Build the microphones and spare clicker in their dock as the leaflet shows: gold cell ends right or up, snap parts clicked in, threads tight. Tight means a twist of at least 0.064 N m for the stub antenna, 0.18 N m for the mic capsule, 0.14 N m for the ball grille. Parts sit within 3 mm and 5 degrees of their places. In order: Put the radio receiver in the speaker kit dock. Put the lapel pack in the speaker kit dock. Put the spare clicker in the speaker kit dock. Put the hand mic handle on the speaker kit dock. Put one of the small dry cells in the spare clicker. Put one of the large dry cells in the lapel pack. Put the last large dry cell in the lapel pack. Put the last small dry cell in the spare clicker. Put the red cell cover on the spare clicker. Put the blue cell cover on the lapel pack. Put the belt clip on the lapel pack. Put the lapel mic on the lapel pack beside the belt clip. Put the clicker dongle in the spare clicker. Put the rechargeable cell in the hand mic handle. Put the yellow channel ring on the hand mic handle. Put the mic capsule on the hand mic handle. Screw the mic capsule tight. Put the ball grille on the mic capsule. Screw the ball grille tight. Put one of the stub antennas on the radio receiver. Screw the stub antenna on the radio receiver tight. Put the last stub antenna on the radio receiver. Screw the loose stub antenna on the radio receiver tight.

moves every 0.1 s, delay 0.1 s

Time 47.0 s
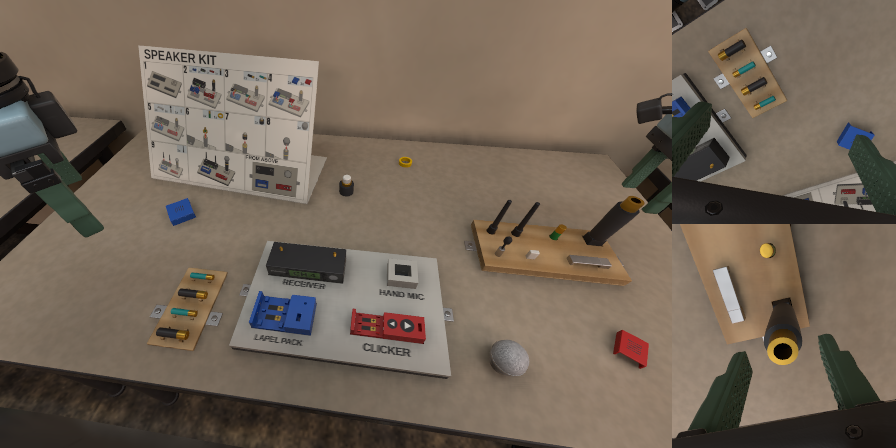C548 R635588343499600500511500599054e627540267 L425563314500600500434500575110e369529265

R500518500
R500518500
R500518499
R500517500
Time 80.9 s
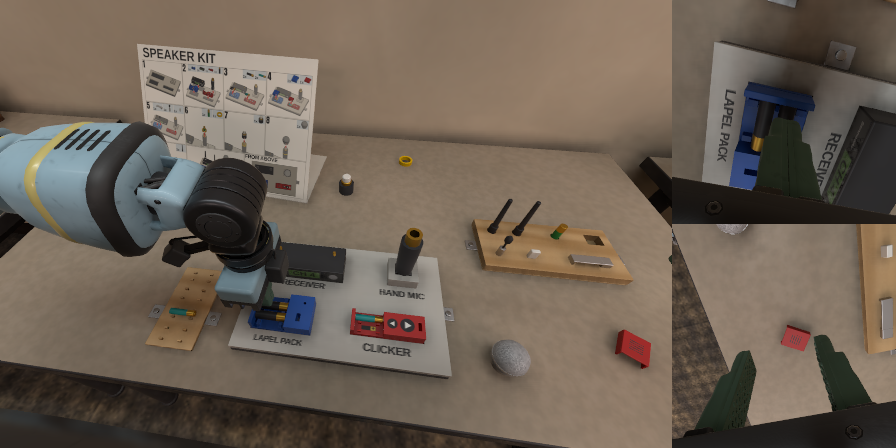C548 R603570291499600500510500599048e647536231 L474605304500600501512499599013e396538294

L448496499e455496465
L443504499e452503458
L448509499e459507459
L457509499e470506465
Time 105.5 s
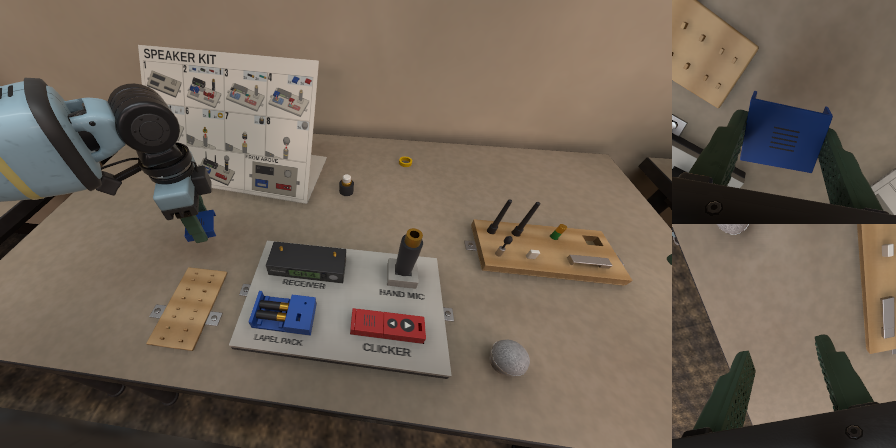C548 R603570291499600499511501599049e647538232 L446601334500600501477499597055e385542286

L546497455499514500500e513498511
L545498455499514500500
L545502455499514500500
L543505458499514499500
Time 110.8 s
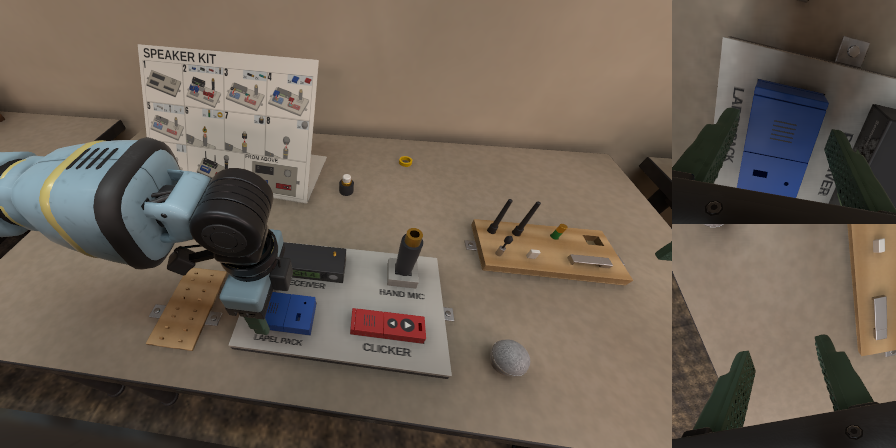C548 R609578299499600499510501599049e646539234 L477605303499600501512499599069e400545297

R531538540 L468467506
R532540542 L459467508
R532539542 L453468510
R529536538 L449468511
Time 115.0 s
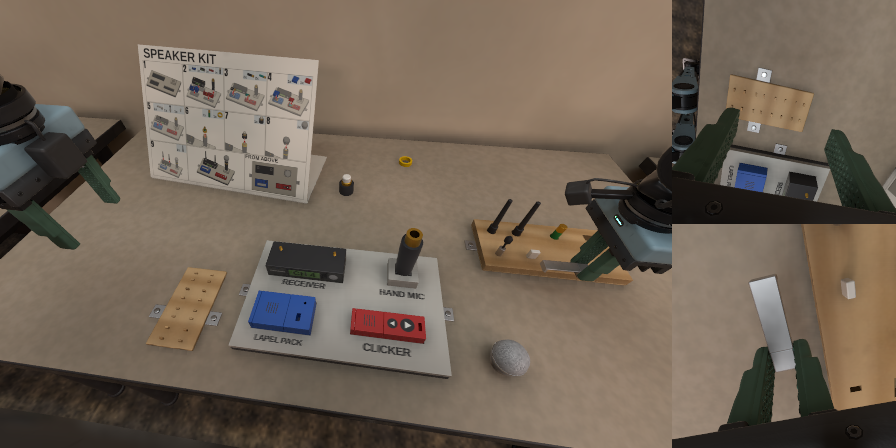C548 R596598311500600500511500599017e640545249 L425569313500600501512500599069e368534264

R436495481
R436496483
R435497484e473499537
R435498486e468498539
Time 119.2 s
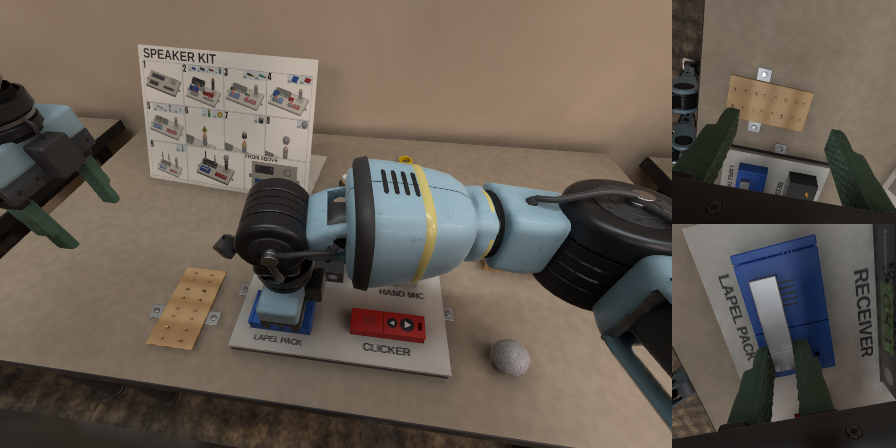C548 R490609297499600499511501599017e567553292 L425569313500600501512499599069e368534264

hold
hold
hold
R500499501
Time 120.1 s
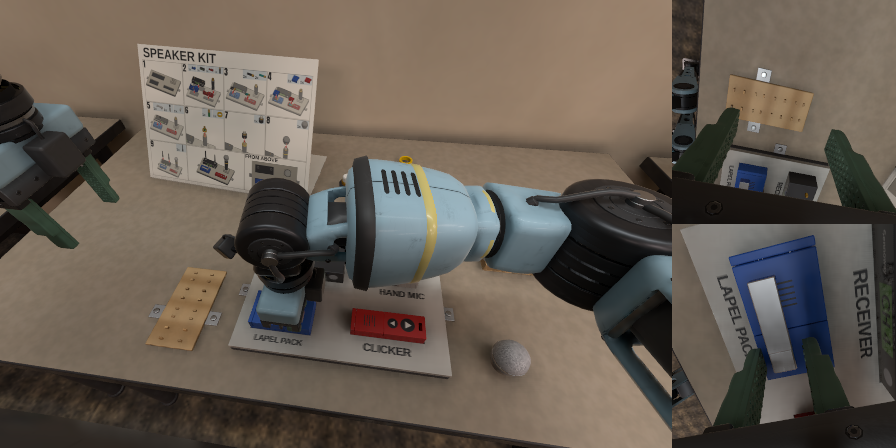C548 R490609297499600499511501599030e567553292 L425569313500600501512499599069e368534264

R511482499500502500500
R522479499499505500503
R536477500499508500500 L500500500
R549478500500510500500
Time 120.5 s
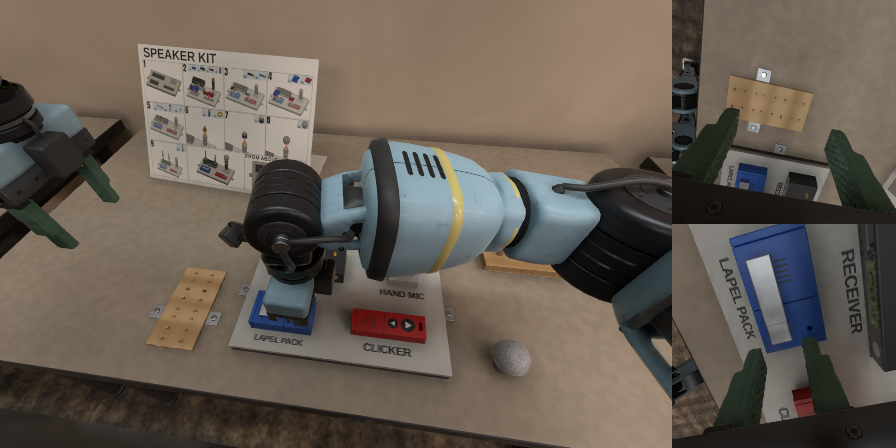C548 R497601297499600499516501599033e576548292 L425569313500600501512499599069e368534264

R559480502500512499500
R564483505500514499500
R566486509499515500500
R565489513499515500500
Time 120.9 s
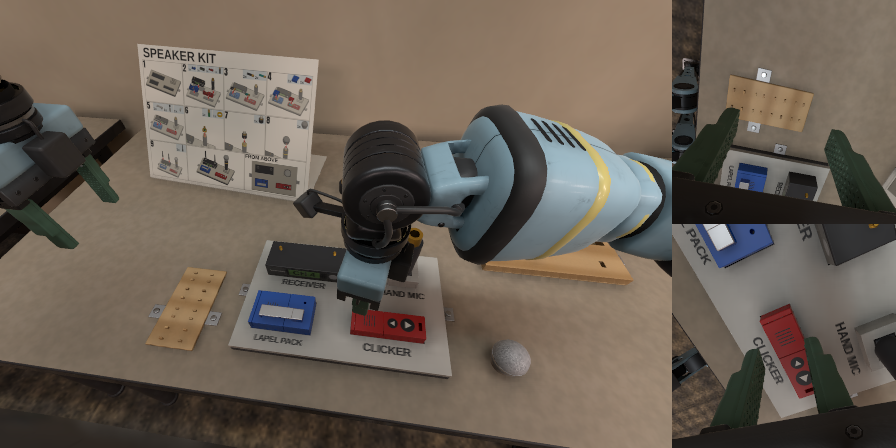C548 R522592299499600500535501594033e601545285 L425569313500600501512499599069e368534264

R564493518500514499500
R563497522500515499500e543495471
R561502527500515500500
R560506531500515500500
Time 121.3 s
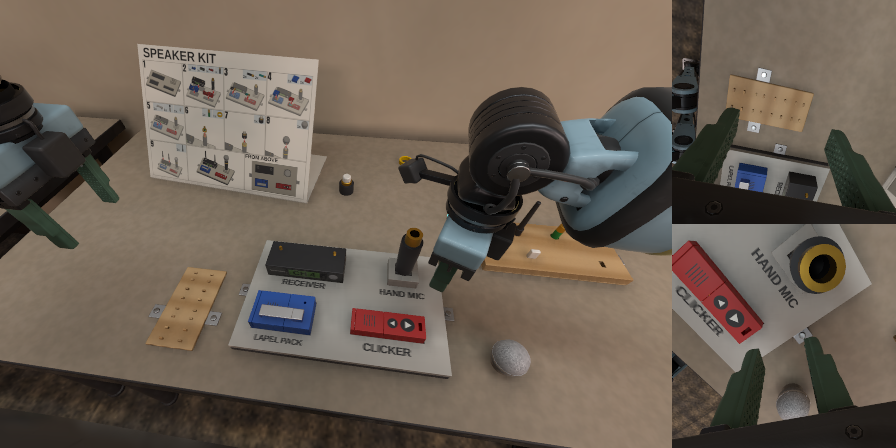C548 R549590308499600499555501584033e620544274 L425569313500600501512499599069e368534264

R558508535500515499500
R553508538500514499500
R546508537500512500500
R539507533500510500500
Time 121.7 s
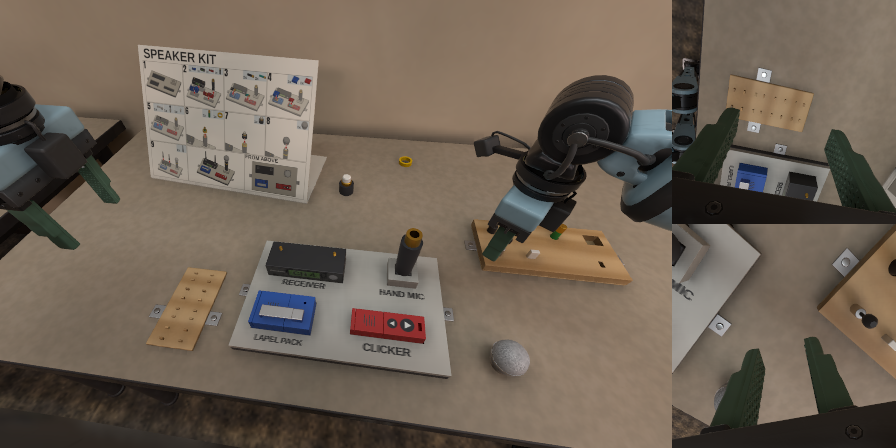C548 R573593324499600499571501570033e626546268 L425570313500600501512499599069e368534264

R527506524501508499500
R516504516501505499500
R506502508
hold
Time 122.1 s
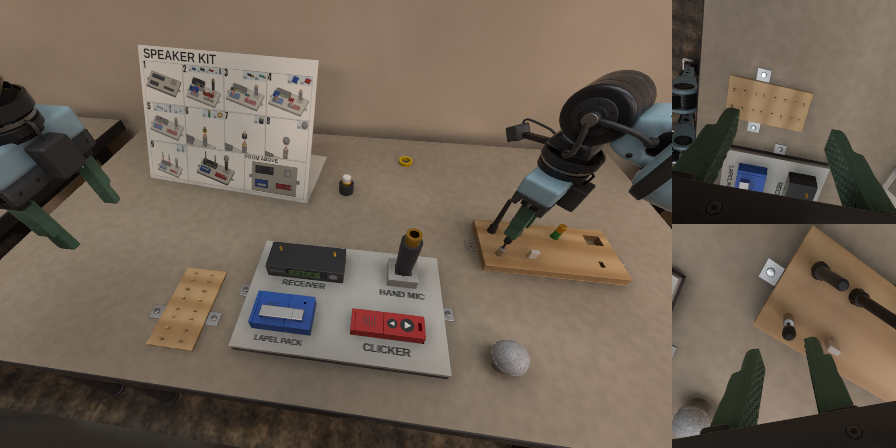C548 R584596333499600500578501562033e625546269 L425570313500600501512499599069e368534264

hold
hold
hold
R500506500
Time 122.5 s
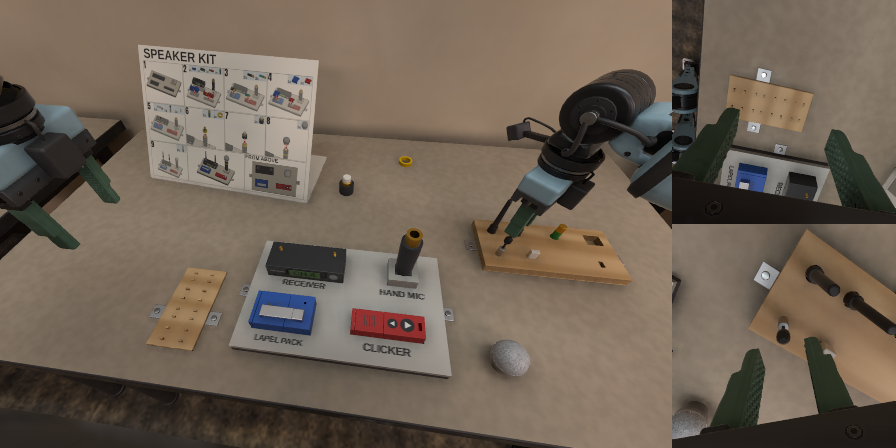C548 R583596333499600500578501563033e625546269 L425570313500600501512499599069e368534264

R500512500
R500517500
R500518500
R500520500
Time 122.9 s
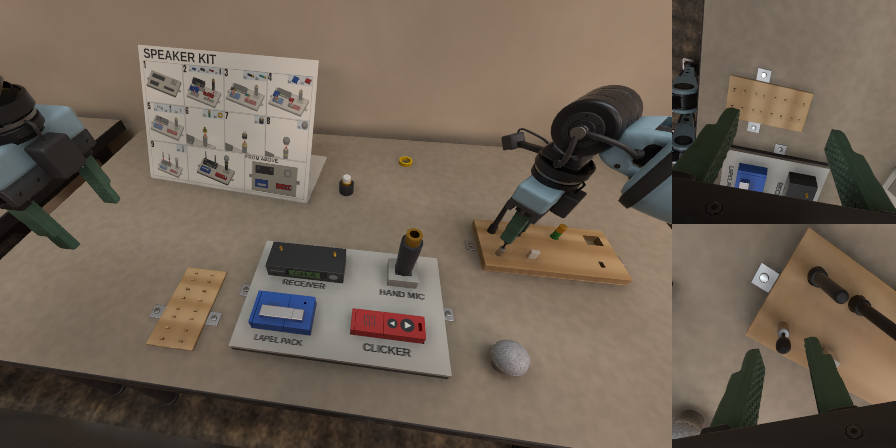C548 R583602333499600500578501563033e625549269 L425570313500600501512499599069e368534264

R500520500
R500520500e500505499
R500519500
R500514500
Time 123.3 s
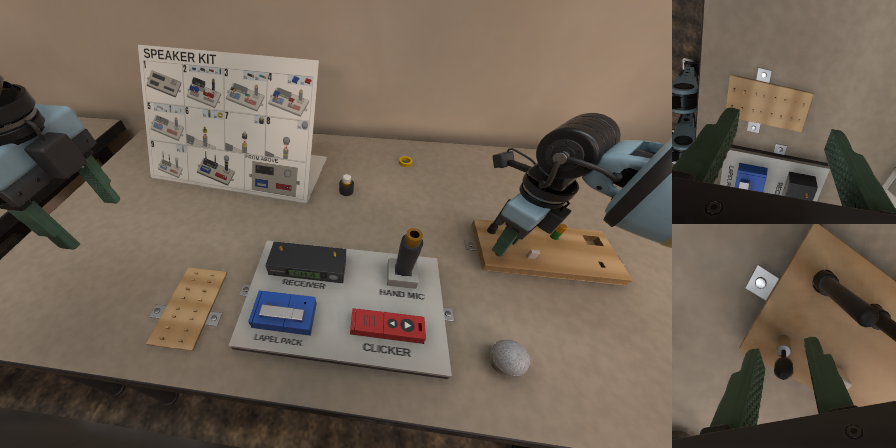C548 R583611333499600500578501563033e625552269 L425570313500600501512499599069e368534264

R500511500
hold
R500502500
R500500500501500500467
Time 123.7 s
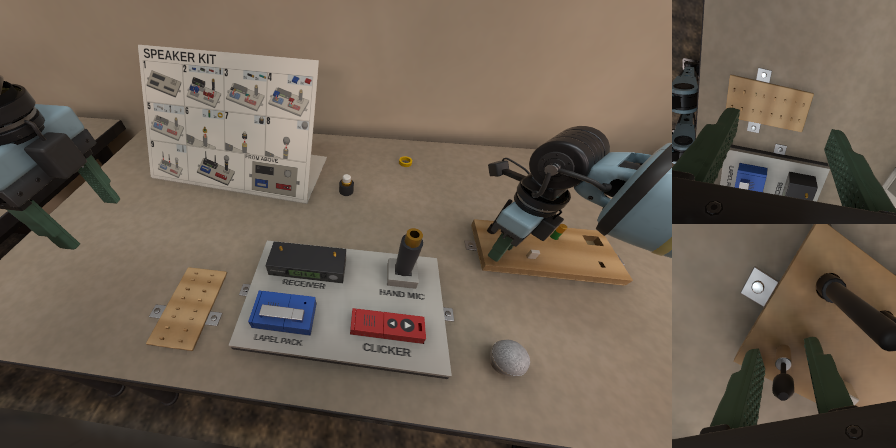C548 R583614333499600500578501563033e624553269 L425570313500600501512499599069e368534264

hold
hold
hold
hold
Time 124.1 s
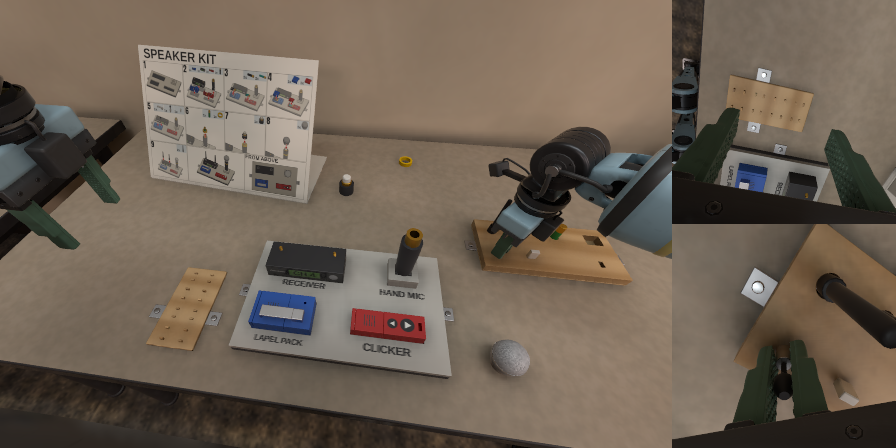C548 R583614333499600501578500563012e625553268 L425570313500600501512499599069e368534264

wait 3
R500496500
R500491500
R500484500
R499478499
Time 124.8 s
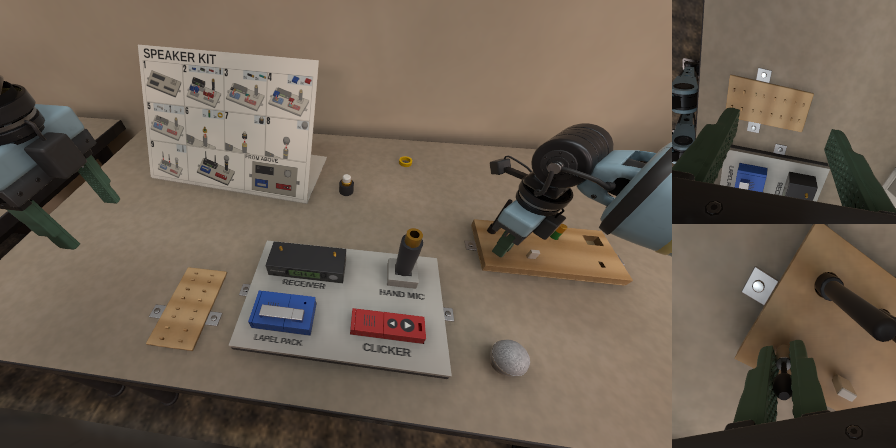C548 R583611333499600501578500563012e625552268 L425570313500600501512499599069e368534264

R495473495499501500500
R488472490499502500500
R478474482500504500500
R469478475500506500500
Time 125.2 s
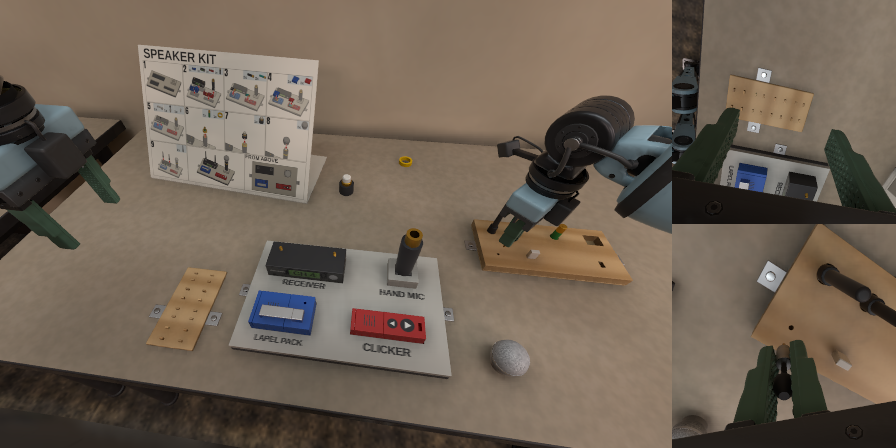C548 R580599330499600500579500561012e626547268 L425570313500600501512500599069e368534264

R459483470499508500500
R451486467499509501500e492493509
R447490468499509500500
R444492470499509500500
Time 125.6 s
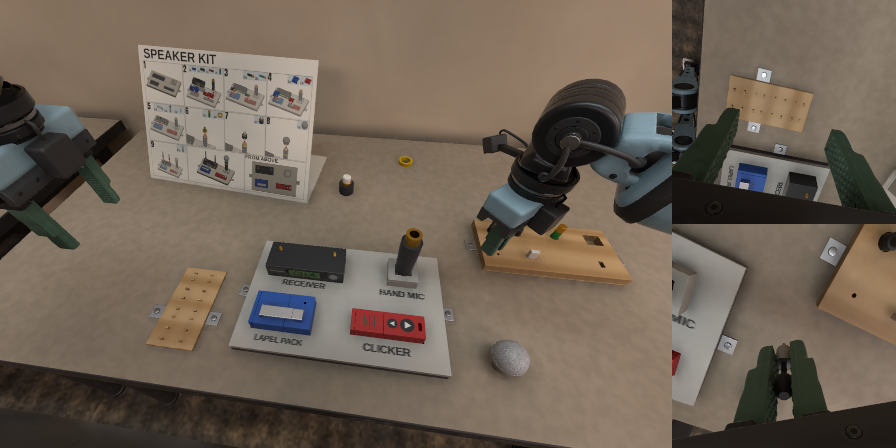C548 R562592316499600500586500551012e622544272 L425569313500600500512500599069e368534264

R442495475500510500500
R440497479500510500500
R439500483500510500500
R437502487500510501500e451498526
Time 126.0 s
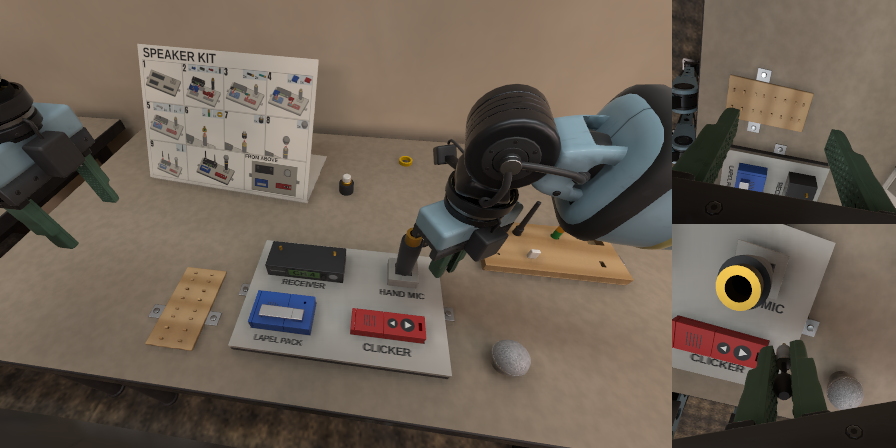C548 R536590305500600500593500538012e606544283 L425569313500600501512499599069e368534264

R437505493500510501500
R438507497500509500500
R441511500500508500500
R446514502500508501500
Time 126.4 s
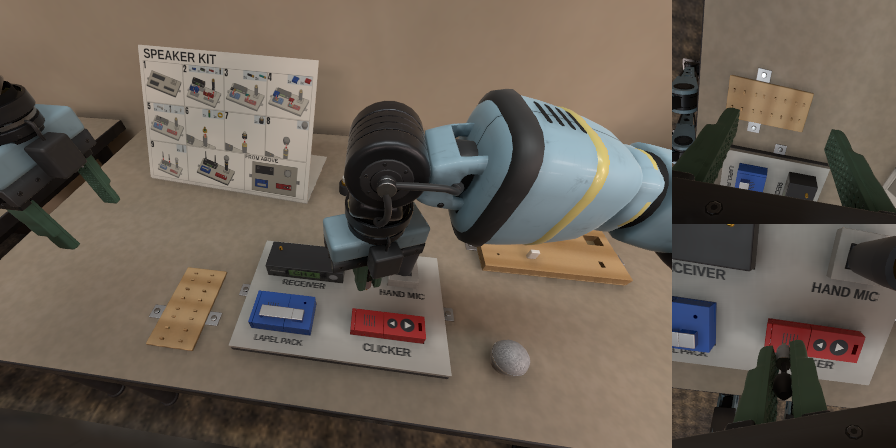C548 R510593302501600499597499524012e582545292 L425570313500600500512500599069e368534264

R458516503500507501500
R470517504501504500500
R484514503501502500500
R494511501
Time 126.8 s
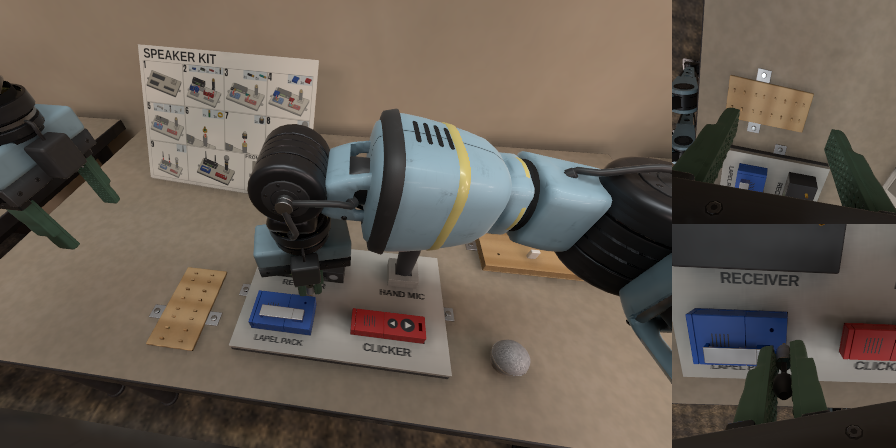C548 R493600303501600499599499516012e568549293 L425569313500600501512500599069e368534264

R499506501
hold
R500500500
hold
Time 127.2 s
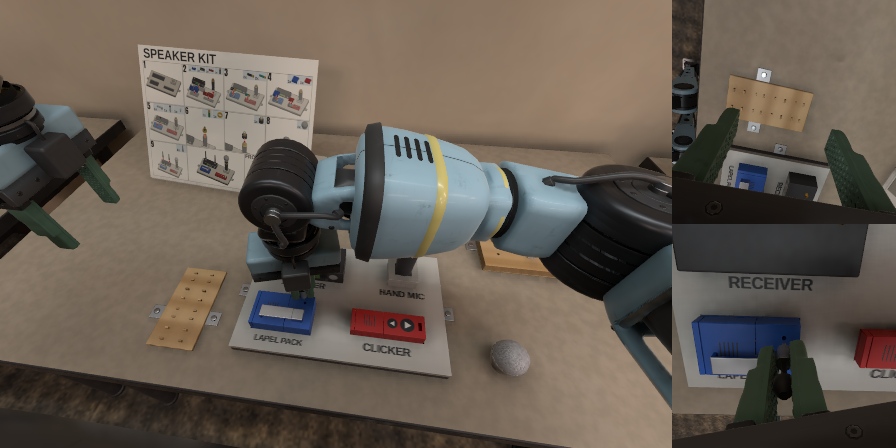C548 R492602303501600499599499515012e568549293 L425569313500600501512499599069e368534264

hold
R500502500
R500505501501500501500
R500506501
R500506500
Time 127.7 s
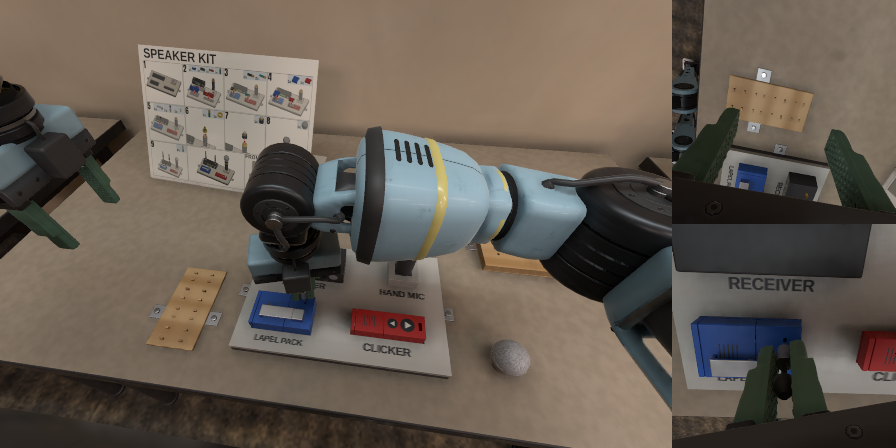C548 R492603304500600500599500515012e568550293 L425569313500600501512499599069e368534264

R500506500
R500505500
R500504500
R500504500
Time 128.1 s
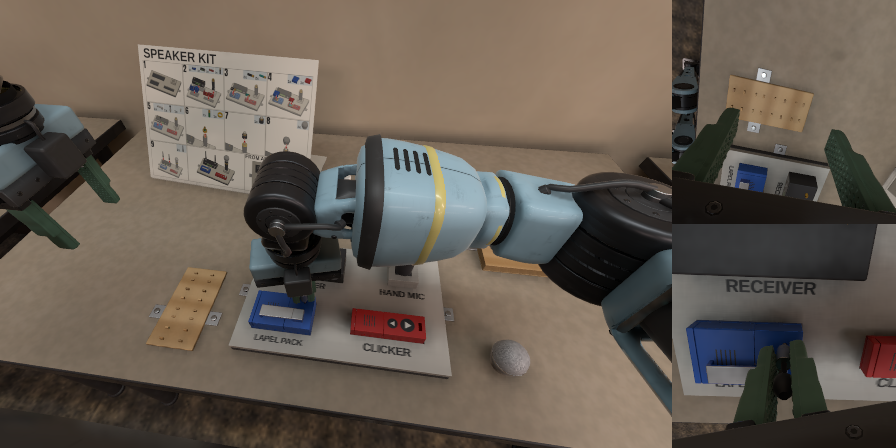C548 R492605304500600500599500515012e568551292 L425569313500600501512499599069e368534264

R500504500
hold
hold
hold
R500502500
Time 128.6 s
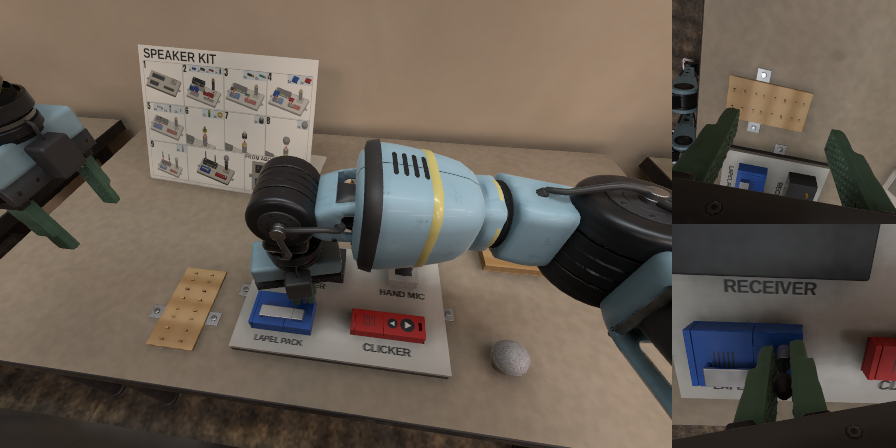C548 R492606303500600500599500515012e568552292 L425569313500600501512499599069e368534264

R500505500
R500506500
R500506500
R500506500
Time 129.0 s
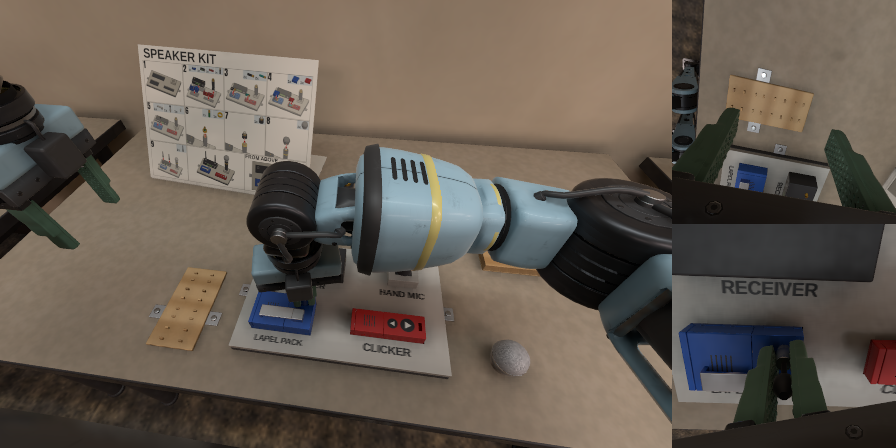C548 R492608303500600500599500515012e568553292 L425569313500600501512499599069e368534264

R500508500
R500509500
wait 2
R500504501
R500501501500500500514
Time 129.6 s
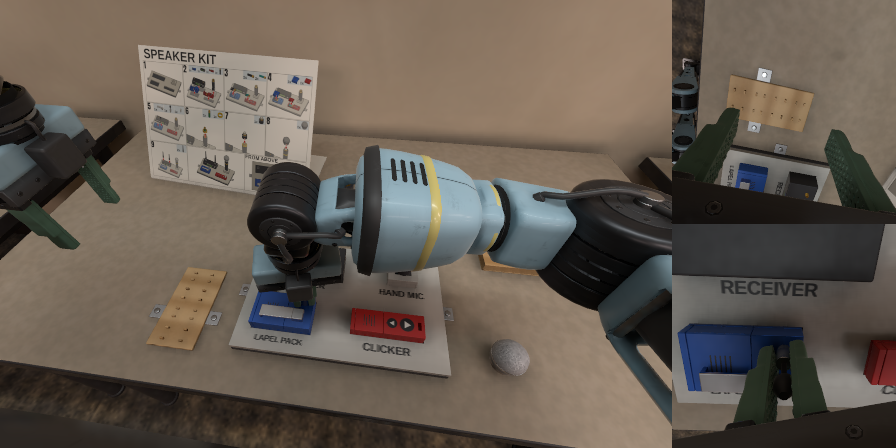C548 R492608304500600500599500515012e568553293 L425569313500600501512499599069e368534264

hold
hold
hold
R500499499
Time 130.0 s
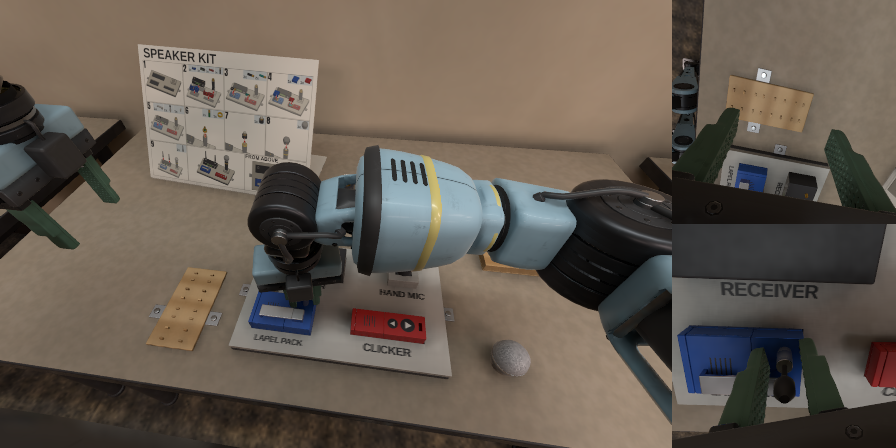C548 R492609304500600500599500515026e568553292 L425569313500600501512499599069e368534264

hold
hold
hold
R500495500
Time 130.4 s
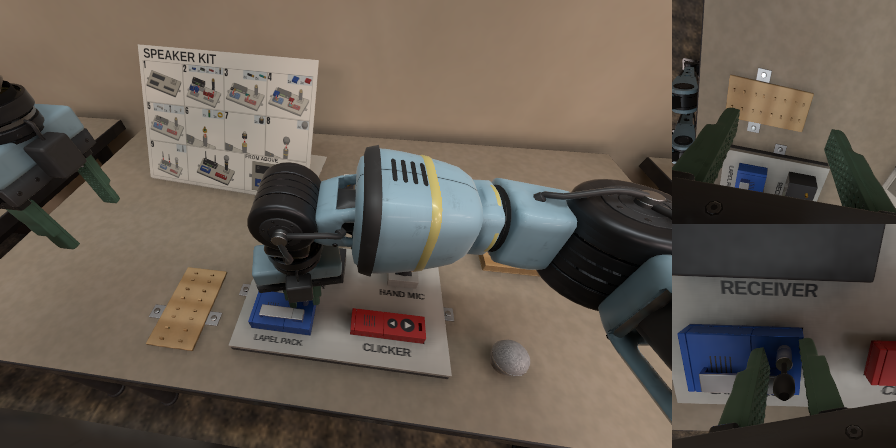C548 R492608303500600500599500515026e568553292 L425569313500600501512499599069e368534264

R500488500
R500479500
R502472500
R510469499500501499500
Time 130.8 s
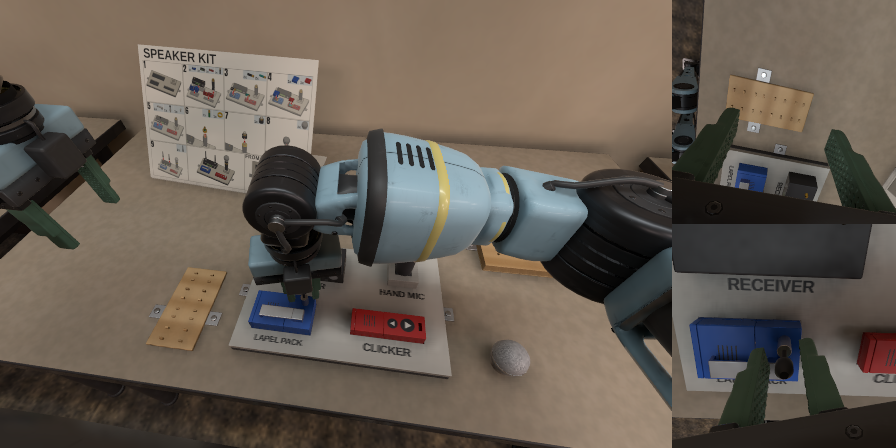C548 R493600303500600501599500515026e569549293 L425569313500600501512499599069e368534264

R521470497500502500510
R535477496500502500500
R548486495499503500500
R557494497499504500500
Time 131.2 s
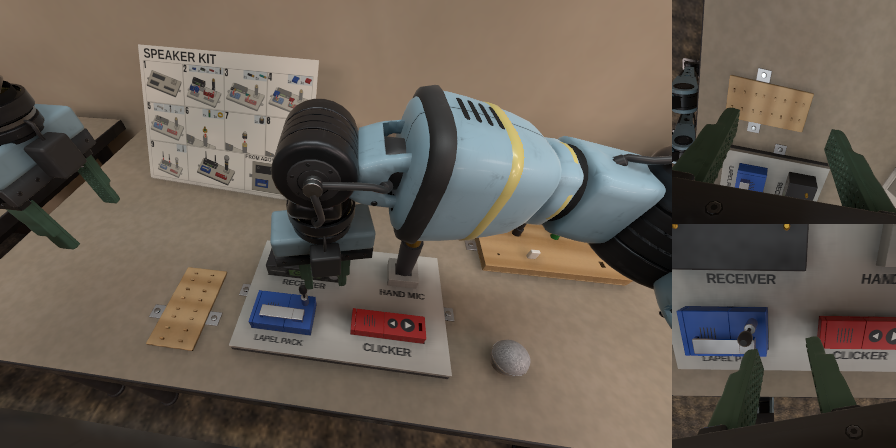C548 R507590302500600501599500512036e582544291 L425569313500600501512499599069e368534264

R563499499499504500500e559499482
R565502501500504500500e558499477
R565504504500504499500
R564506508499504499500
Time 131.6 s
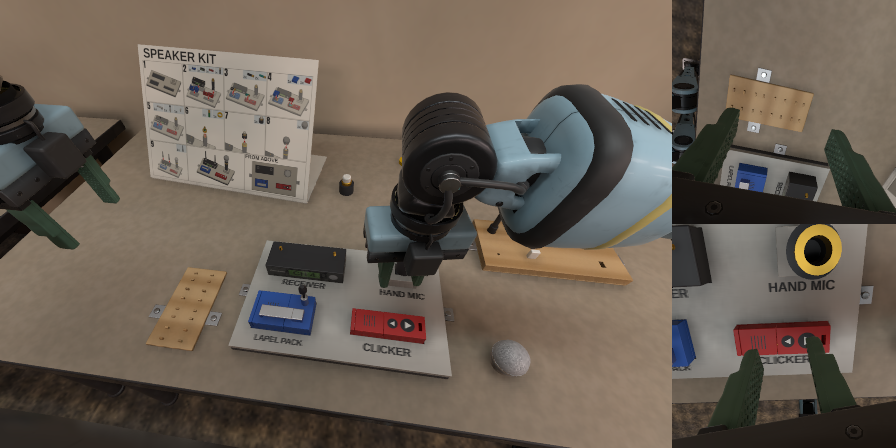C548 R534590303500600501600500506036e608544282 L425569313500600501512499599069e368534264

R564507513499505500500
R563509516499505500500
R561510519500504500500
R559511522500504500500
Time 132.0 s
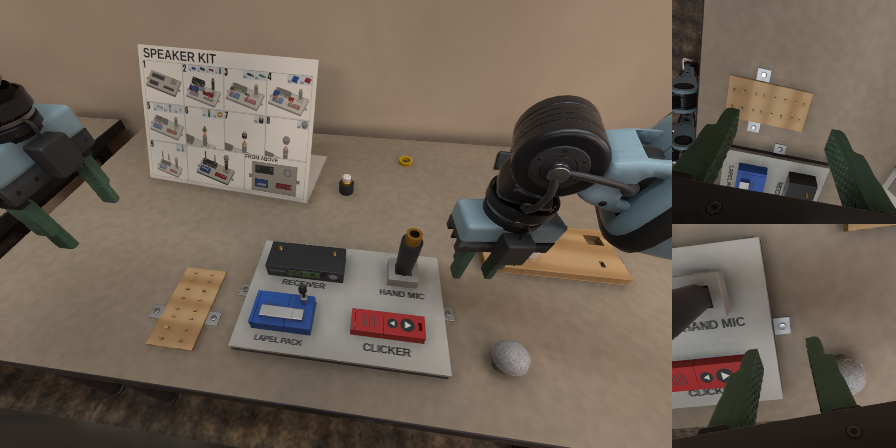C548 R561594310499600500600501499036e626547268 L425569313500600501512499599069e368534264

R558512525500505499500e519501478
R556514529500505499500e513500484
R553515530500504500500
R547514528500503500500
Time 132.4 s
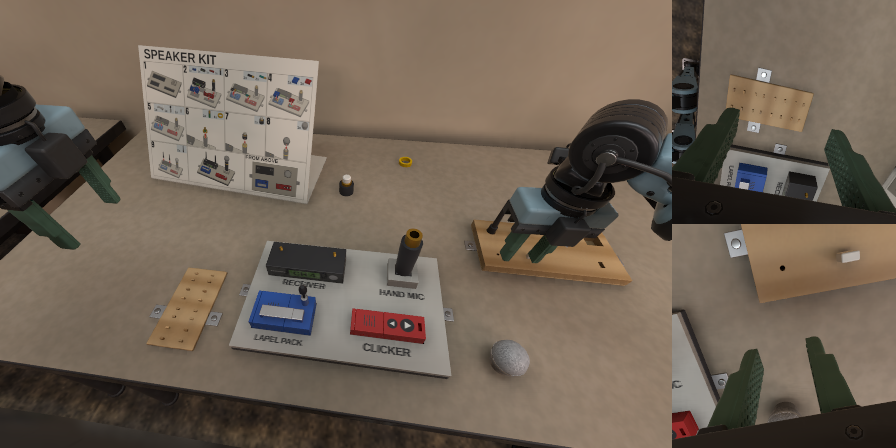C548 R585600322499600499600501492036e632548261 L425570313500600501512500599069e368534264

R538512525500503500500
R526509519
R515505512500501499500
R507502506
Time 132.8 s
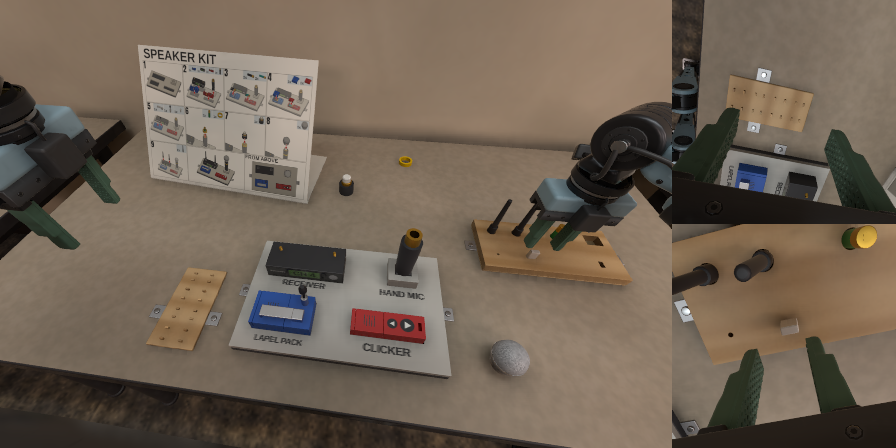C548 R598604331498600499599501489036e631549262 L425570313500600501512499599069e368534264

R502501502
hold
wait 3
R499504500
R499509500
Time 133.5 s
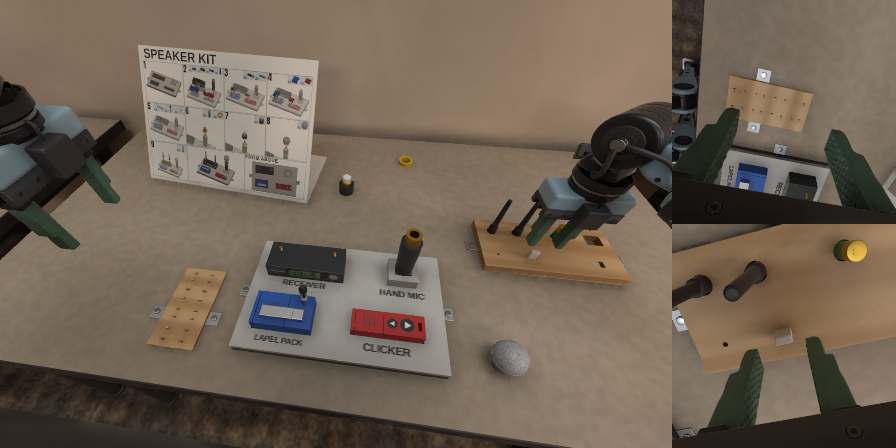C548 R598604332499600499599501489036e631550262 L425570313500600501512499599069e368534264

R500513500
R500514500
R500514500
R500514500
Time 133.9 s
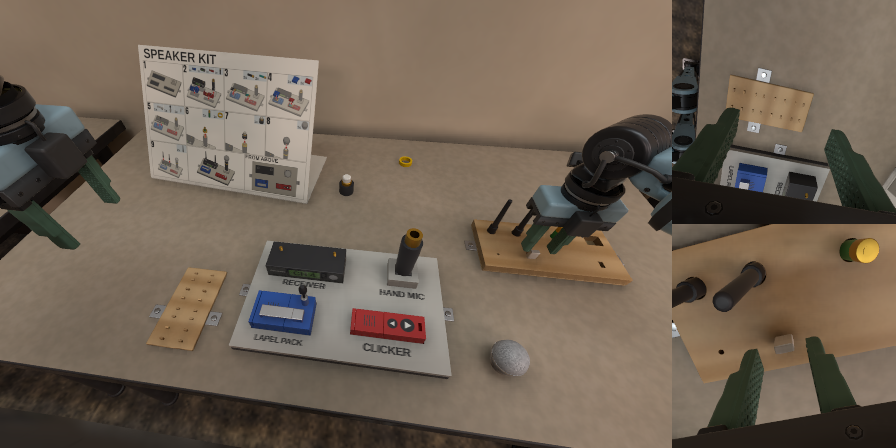C548 R598610331499600499599501489036e631552262 L425570313500600501512499599069e368534264

R500512500
R500508500
hold
R500501500
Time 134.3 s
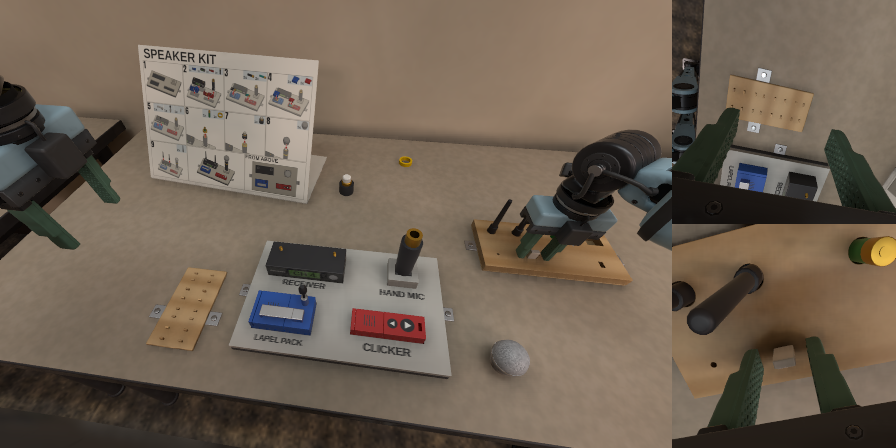C548 R598614331499600499599501489036e630554262 L425570313500600501512499599069e368534264

R500500500501500500465
hold
R500500500
hold
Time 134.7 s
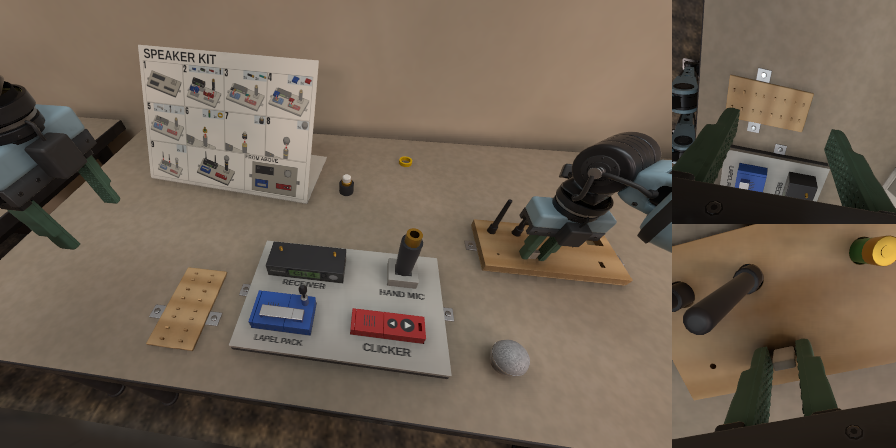C548 R598614332499600500599501489015e631554262 L425570313500600501512499599069e368534264

hold
hold
R500496500
R500491500
R498484499500498500500
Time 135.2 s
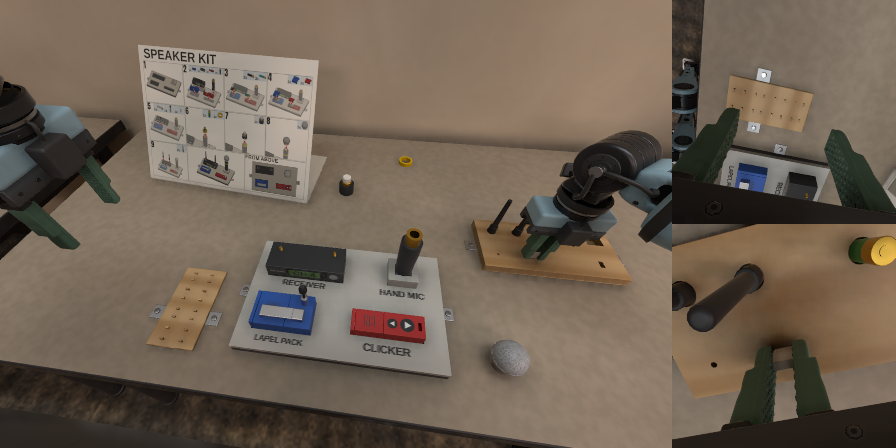C548 R598612332499600500599501489015e631553262 L425570313500600501512499599069e368534264

R494479496500495500500
R484476491499489500500
R474476485499481500500
R462479478500472500500e500488502
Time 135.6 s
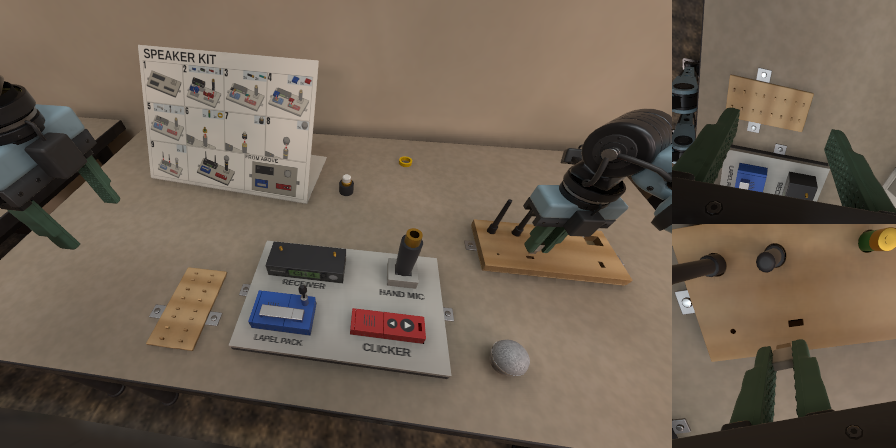C548 R591603328499600500600501506015e631549262 L425570313500600501512500599069e368534264

R452484472500466501500e498490504
R447489469500462501500e494496508
R445492468499460501500
R444496467499459500500
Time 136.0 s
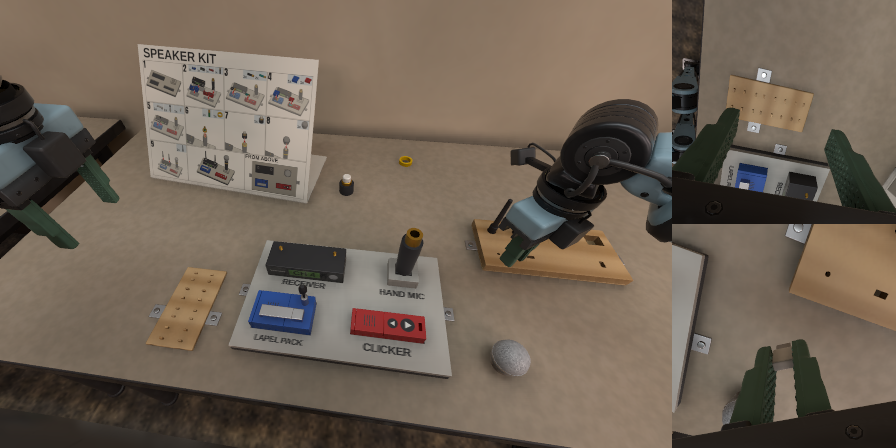C548 R570597314499600500582501558015e629546265 L425569313500600501512499599069e368534264

R444499468500459500500
R445505468500460501500
R449509470499463501500
R458512475500469500500
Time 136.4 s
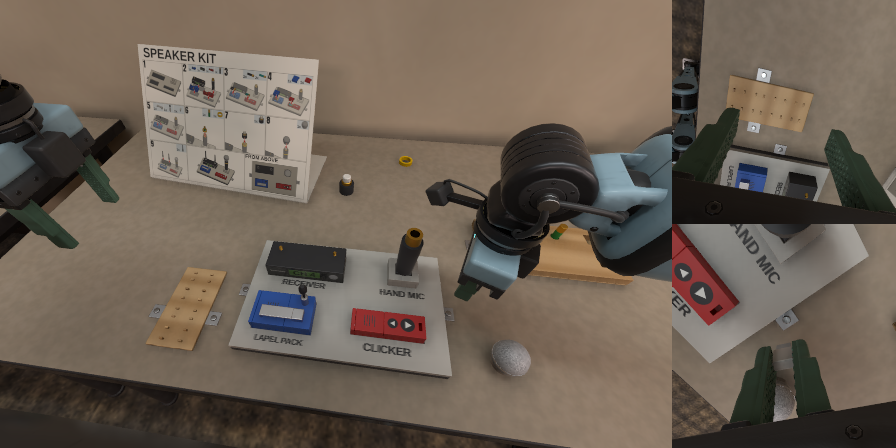C548 R547598300499600499534501594015e619549274 L425569313500600501512499599069e368534264

R469512482500477500500
R481512489500486501500
R492510495500494501500
R497505498
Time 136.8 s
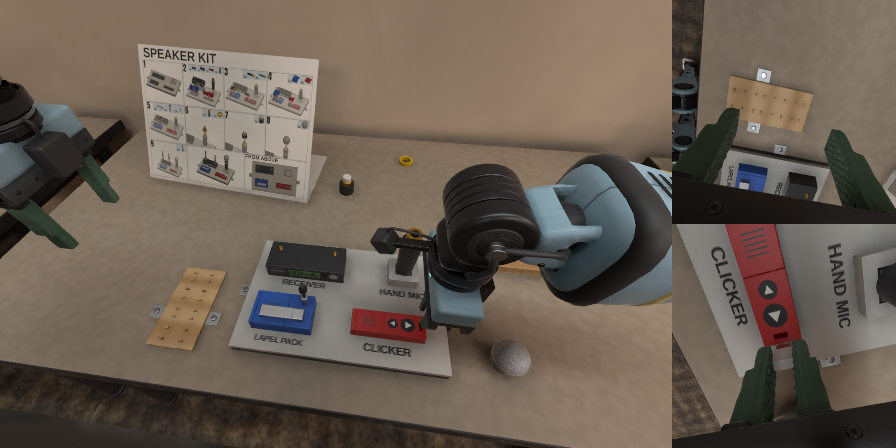C548 R538603294499600499511501599015e614552278 L425569313500600501512499599069e368534264

R499501500
R500500500500500500500
hold
hold
R500502501
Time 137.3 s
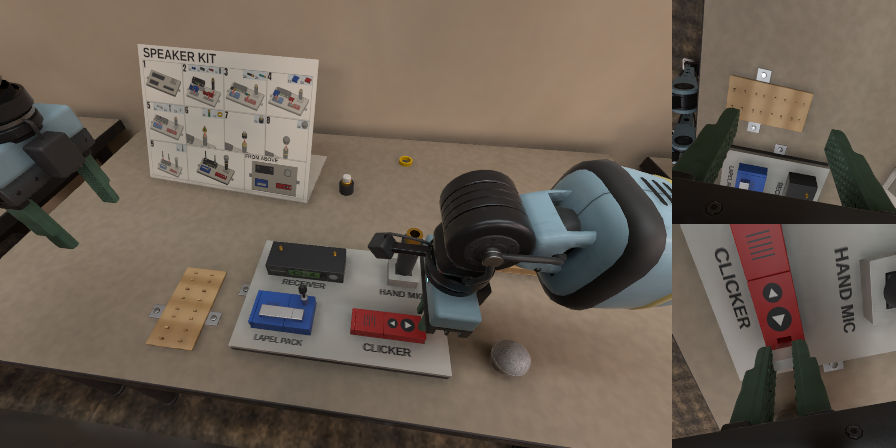C548 R538604294499600499511501599015e613552278 L425569313500600501512499599069e368534264

R500505501
R500506500
R500506500
R500505500e500499500
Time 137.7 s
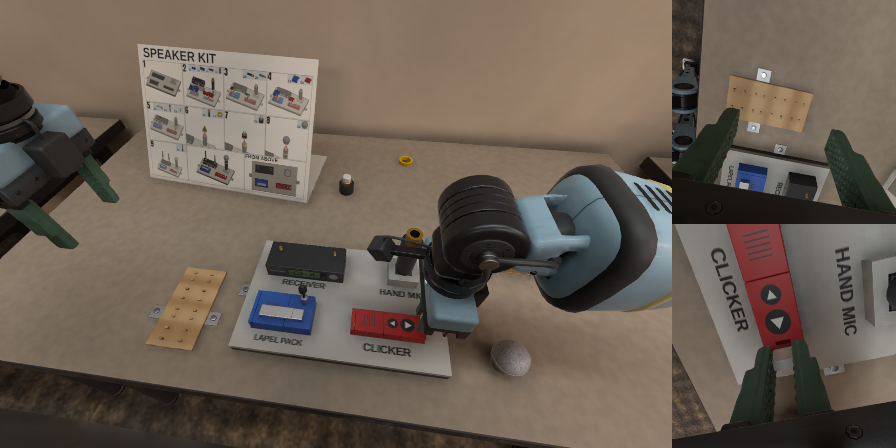C548 R538606294499600499511501599015e613553278 L425569313500600501512499599069e368534264

R500505500
R500504500
R500504500
R500503500
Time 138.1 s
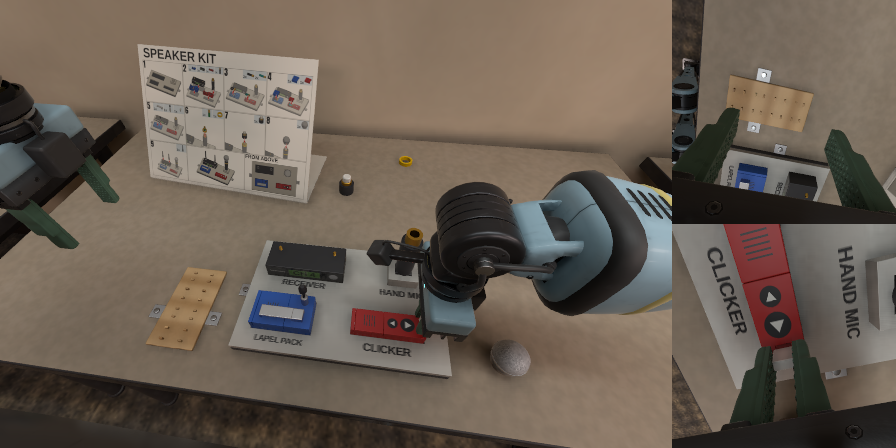C548 R538608294499600499511501599015e613553278 L425569313500600501512499599069e368534264

hold
hold
R500505500
R500508500
R500510500
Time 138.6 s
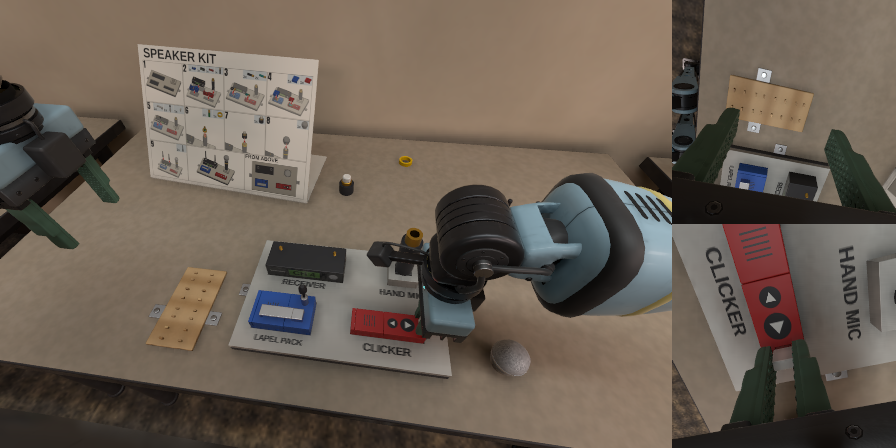C548 R538608294499600499511501599015e613554278 L425569313500600501512499599069e368534264

R500511500
R500509500
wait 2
R500504500
R500501500500500500514
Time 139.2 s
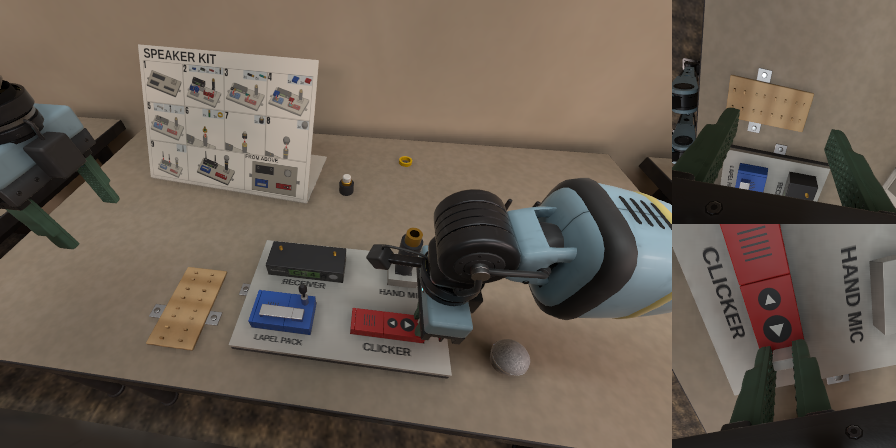C548 R538610294499600499511501599015e613555278 L425569313500600501512499599069e368534264

hold
hold
hold
hold
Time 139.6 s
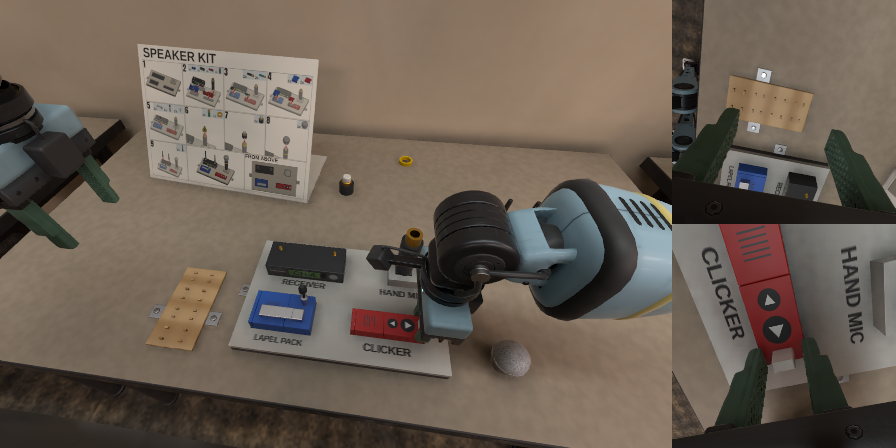C548 R538610294499600499511501599029e613555278 L425569313500600501512499599069e368534264

hold
R500494500
R501488500
R506481504
R513476508500500500505
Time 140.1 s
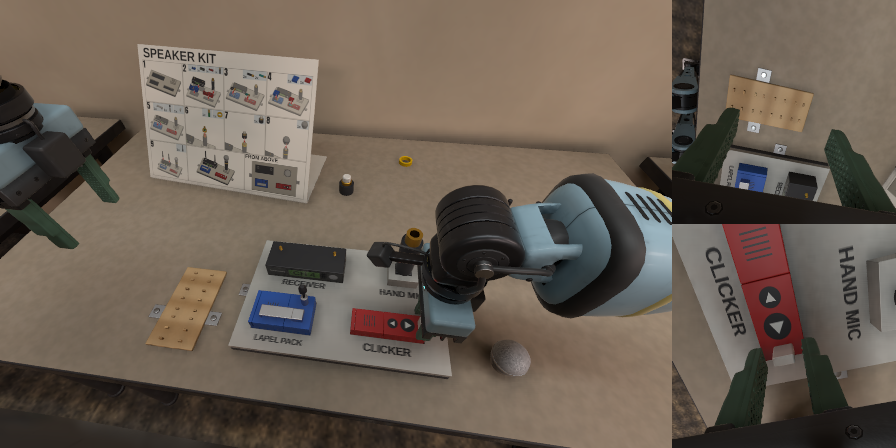C548 R538606294499600499511501599029e614552277 L425569313500600501512499599069e368534264

R524474515
R535476522
R546481528
R552486532
